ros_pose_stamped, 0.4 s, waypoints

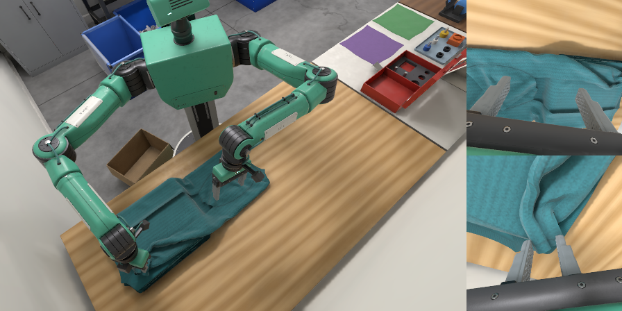R 745 -369 934, 15 -9 -98, 54 84 0, 32. L 636 -7 1085, 16 -22 -96, 34 -90 26, 90. Base. Camera 1004 -48 1900, -51 9 -86, 29 95 -7
right_pose: {position: {x: 0.7447, y: -0.3686, z: 0.9344}, orientation: {x: 0.278, y: 0.956, z: -0.024, w: 0.086}}
right_gripper: {position: 0.0319}
left_pose: {position: {x: 0.6362, y: -0.0072, z: 1.0848}, orientation: {x: 0.974, y: 0.180, z: 0.058, w: 0.125}}
left_gripper: {position: 0.0903}
base: {forward: 0.0000, left: 0.0000, turn_left: 0.000}

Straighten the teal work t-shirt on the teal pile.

right_pose: {position: {x: 0.7454, y: -0.3697, z: 0.9162}, orientation: {x: 0.278, y: 0.956, z: -0.024, w: 0.086}}
left_pose: {position: {x: 0.6362, y: -0.0073, z: 1.0847}, orientation: {x: 0.974, y: 0.180, z: 0.058, w: 0.125}}
